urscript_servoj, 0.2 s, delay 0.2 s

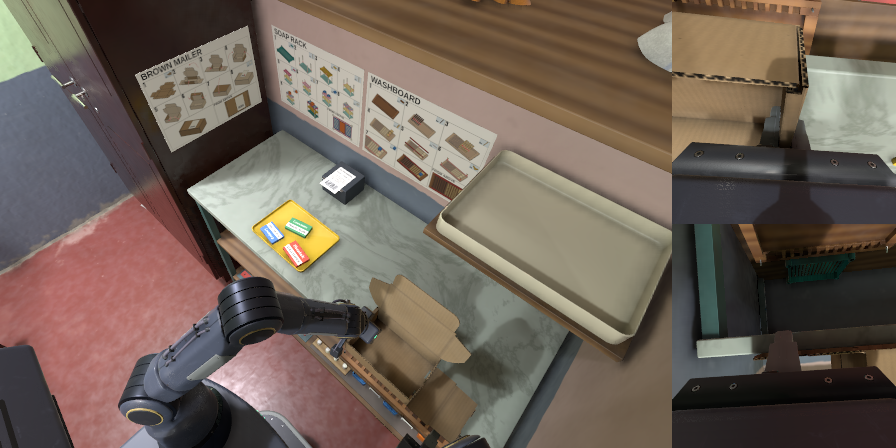R joints 12 57 -23 134 -22 -78 -7, 449 -288 785, 88 0 -47, 0 100 0, 0. L joints -44 57 -27 99 -28 15 53, 541 16 822, 44 0 -90, 0 100 0, 9. Torso joints 484. Base. Camera 180 -199 1845, 44 41 -80, 69 -73 0
servoj([0.2171, 0.9886, -0.3949, 2.3448, -0.3772, -1.3666, -0.1149]) # right
rq_move(255) # right
servoj([-0.7658, 1.0018, -0.4766, 1.7217, -0.4841, 0.2576, 0.9172]) # left
rq_move(234) # left
set_torso([0.484])
set_base([0.000, 0.000, 0.0000])

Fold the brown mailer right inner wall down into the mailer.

servoj([0.1702, 0.8587, -0.4029, 2.3535, -0.3834, -1.2395, -0.0919]) # right
servoj([-0.7652, 1.0001, -0.4760, 1.7236, -0.4839, 0.2552, 0.9171]) # left
rq_move(254) # left
set_base([0.000, 0.000, 0.0001])
